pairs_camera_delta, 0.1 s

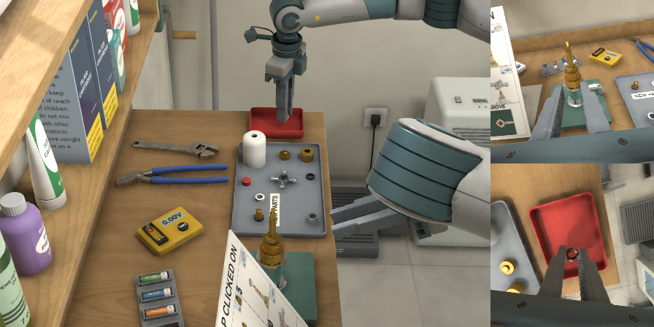R 94 -120 1576, 1 78 63, 44 -57 70, 19. L 157 99 1098, -90 31 30, 4 -63 78, 26. Base. Camera 1775, -1 -78 -62

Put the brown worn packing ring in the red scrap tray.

R: position x=+0 y=+6 z=+4 grip=-19 | L: position x=+0 y=+0 z=+0 | base forward=+0 left=+0 turn_left=+0.0
